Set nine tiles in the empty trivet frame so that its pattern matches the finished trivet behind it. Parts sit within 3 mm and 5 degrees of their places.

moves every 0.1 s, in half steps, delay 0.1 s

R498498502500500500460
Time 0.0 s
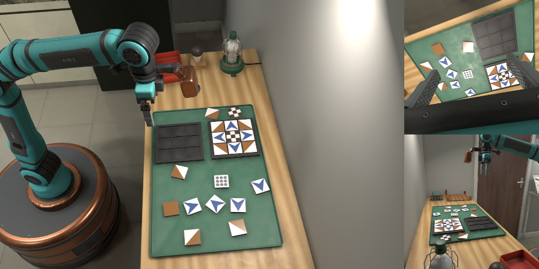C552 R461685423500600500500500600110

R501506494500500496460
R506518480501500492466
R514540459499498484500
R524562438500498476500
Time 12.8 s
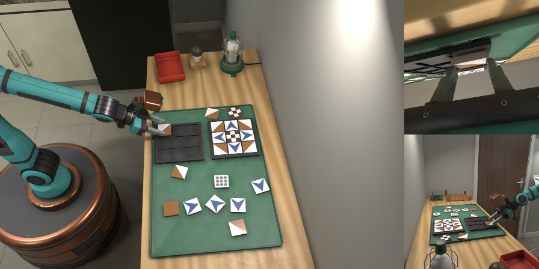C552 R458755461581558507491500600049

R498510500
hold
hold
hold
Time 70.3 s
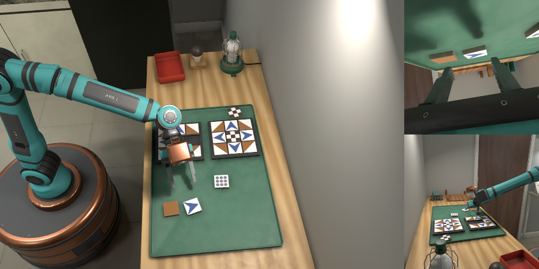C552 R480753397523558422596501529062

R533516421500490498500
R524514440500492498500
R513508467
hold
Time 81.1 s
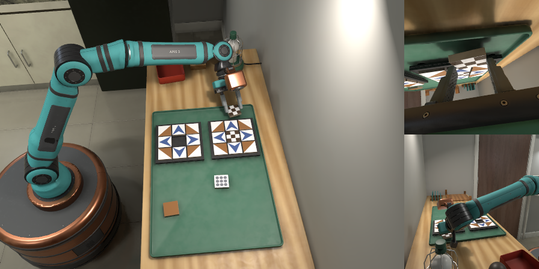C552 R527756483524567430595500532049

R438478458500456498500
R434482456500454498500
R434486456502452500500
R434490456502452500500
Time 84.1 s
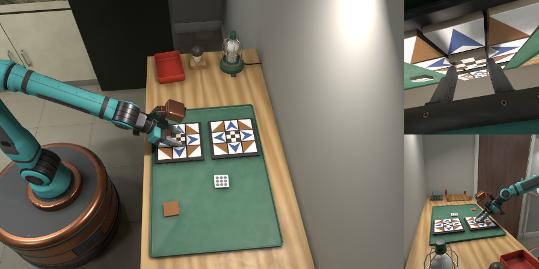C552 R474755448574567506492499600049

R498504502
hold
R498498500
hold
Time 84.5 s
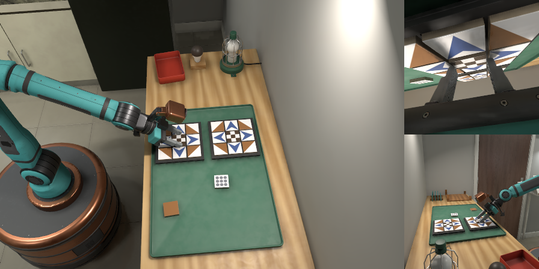C552 R474757449574567506492499600049

hold
hold
R498496500
hold
R498496500500500500510
R498496500500500500505
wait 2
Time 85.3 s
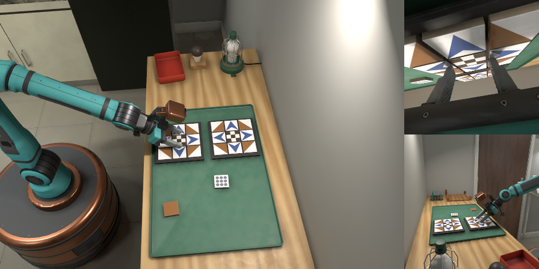C552 R475757448574567506492499600056

hold
R498490500
R496478500
R486462499
R472448497500500500516
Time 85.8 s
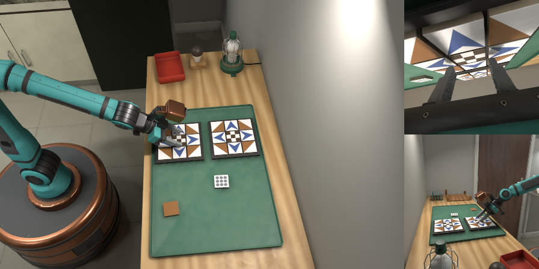C552 R474755448574567506492499600054

R448432497
R430418496
R416414494
R414420492
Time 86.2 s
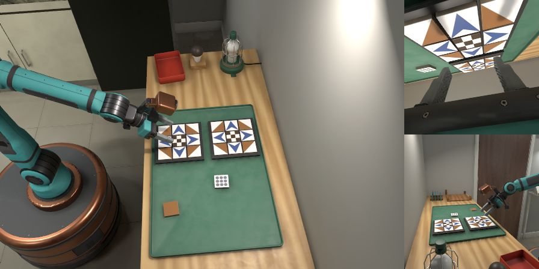C552 R466743448574567506492499600070

R422440493
R438460494
R462480497
R482492498
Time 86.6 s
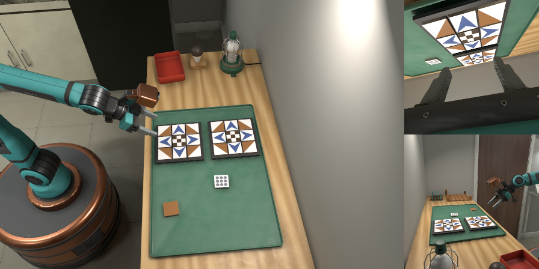C552 R453733447574567506492499600070

hold
hold
hold
hold
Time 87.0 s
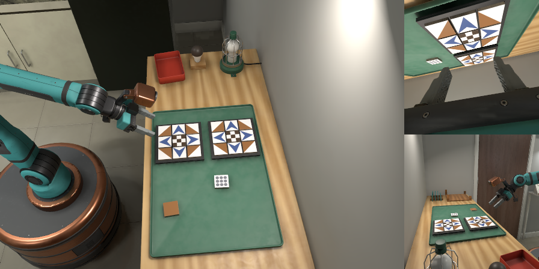C552 R452733446574567506492499600070

hold
R498498502
hold
hold
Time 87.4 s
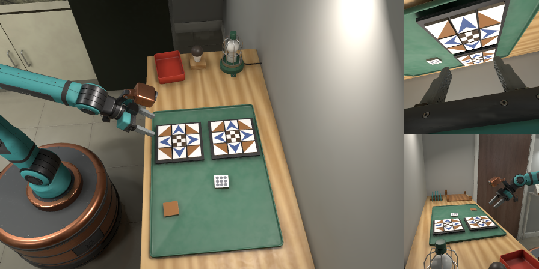C552 R452733447574567506492499600070

hold
hold
hold
hold
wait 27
done
